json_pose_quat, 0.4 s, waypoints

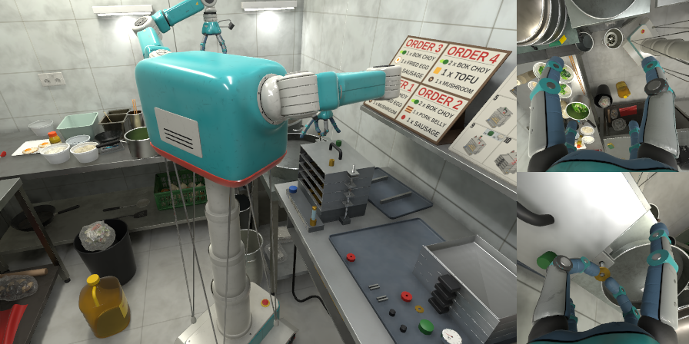R 469 -118 253, 1 -1 -100, 57 82 0, 15, tips 0 -15 111, 82 0 119, 0 13 112, -83 0 119. L 397 416 536, 0 0 -100, 0 -100 0, 126, tips 0 73 123, 73 0 123, 0 -73 123, -73 0 123. Base. Camera -541 -649 746, 65 56 -52, 65 -76 -2
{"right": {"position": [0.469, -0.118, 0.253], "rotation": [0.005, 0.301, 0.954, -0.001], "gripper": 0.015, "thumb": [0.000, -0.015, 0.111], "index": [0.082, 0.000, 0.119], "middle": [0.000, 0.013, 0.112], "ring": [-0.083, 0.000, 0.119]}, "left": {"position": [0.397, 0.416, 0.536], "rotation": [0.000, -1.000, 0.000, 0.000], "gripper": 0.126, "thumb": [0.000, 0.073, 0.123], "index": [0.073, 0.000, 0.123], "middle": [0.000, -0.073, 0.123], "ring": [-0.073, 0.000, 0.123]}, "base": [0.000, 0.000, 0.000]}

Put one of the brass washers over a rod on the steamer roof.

{"right": {"position": [0.467, -0.118, 0.252], "gripper": 0.000, "thumb": [0.000, -0.012, 0.109], "middle": [0.000, 0.007, 0.107], "ring": [-0.086, 0.000, 0.116]}, "left": {"position": [0.396, 0.416, 0.536]}, "base": [0.000, 0.000, 0.001]}
